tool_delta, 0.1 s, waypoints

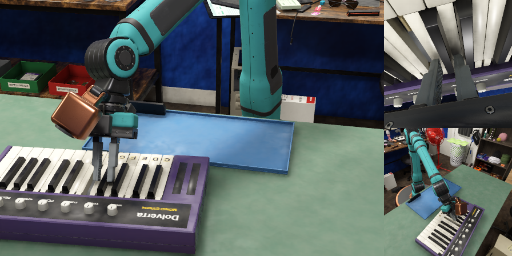R -174 601 906, -7 84 -53, 99 0 -13, 16. Camera 660, 0 48 88, 100 1 0

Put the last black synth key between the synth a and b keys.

R496500487500499499500
